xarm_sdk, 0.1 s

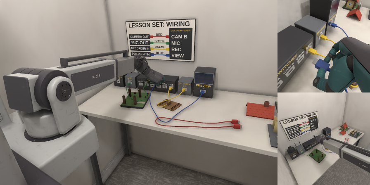R 807 47 101, 43 20 -88, 28 -96 -9, 1, tips 20 32 104, 18 63 105, 7 32 70, -8 28 63, -17 31 56. Base. Camera -205 -535 596, 73 53 -43, 56 -83 -8
arm.set_servo_cartesian([807.4, 47.4, 100.7, -174.3, -27.9, 13.5])
arm.set_gripper_position(5)
arm.move_thumb(20.1, 32.0, 104.3)
arm.move_index(18.3, 63.0, 104.8)
arm.move_middle(6.5, 32.2, 69.7)
arm.move_ring(-7.6, 28.4, 63.5)
arm.move_little(-17.3, 31.1, 56.4)
base.move(0.0, 0.0, 0.0)

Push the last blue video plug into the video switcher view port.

arm.set_servo_cartesian([810.2, 34.9, 81.6, -173.7, -27.1, 12.2])
arm.set_gripper_position(0)
arm.move_thumb(21.3, 48.0, 95.3)
arm.move_index(21.1, 49.2, 96.9)
arm.move_middle(6.5, 31.8, 70.5)
arm.move_ring(-7.9, 28.5, 62.3)
arm.move_little(-16.6, 30.4, 56.4)
